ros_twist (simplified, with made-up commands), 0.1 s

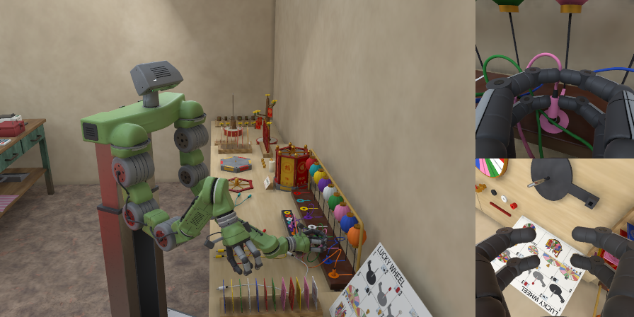R 599 -357 295, 50 -15 -85, -65 59 -48, 37, tips 19 -27 130, 18 26 131, -18 27 130, -18 -26 130. L 670 285 75, 72 69 -4, 69 -72 -1, 0, tips 18 11 132, 18 -1 132, -18 -11 132, -18 11 132. Base. Camera 1005 -1302 1019, -40 85 -34, 91 42 0

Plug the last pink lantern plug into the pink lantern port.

right_twist: {linear: {x: 0.000, y: 0.000, z: 0.000}, angular: {x: 0.00, y: 0.00, z: 0.00}}
right_gripper: {position: 0.038}
right_thumb: {thumb_x: 0.000, thumb_y: 0.000, thumb_z: 0.000}
right_index: {index_x: 0.000, index_y: 0.000, index_z: 0.000}
right_middle: {middle_x: 0.000, middle_y: 0.000, middle_z: 0.000}
right_ring: {ring_x: 0.000, ring_y: 0.000, ring_z: 0.000}
left_twist: {linear: {x: -0.008, y: -0.001, z: -0.031}, angular: {x: 0.00, y: 0.00, z: 0.00}}
left_gripper: {position: 0.000}
left_thumb: {thumb_x: -0.008, thumb_y: -0.013, thumb_z: -0.019}
left_index: {index_x: 0.000, index_y: 0.010, index_z: -0.026}
left_middle: {middle_x: 0.000, middle_y: 0.018, middle_z: -0.030}
left_ring: {ring_x: 0.000, ring_y: -0.017, ring_z: -0.031}
cmd_vel: {linear: {x: 0.000, y: 0.000}, angular: {z: 0.00}}
